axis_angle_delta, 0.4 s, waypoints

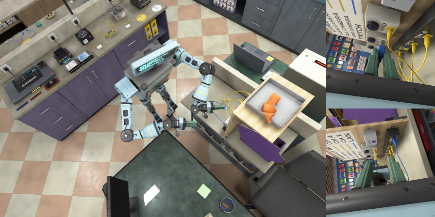R 565 -41 264, 65 74 -15, -1 -19 -98, 34. L 623 201 279, 68 73 1, 1 0 -100, 12. Base. Camera 970 -458 1677, -42 21 -88, 67 73 -14

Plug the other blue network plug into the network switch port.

right position: -1.8 -6.2 3.6; rotation: -1.00 -0.03 -0.01 24.5
left position: 2.1 -4.7 -0.9; rotation: 0.74 0.10 -0.67 0.7; gripper: 0.0
base: 0.0 0.0 0.0
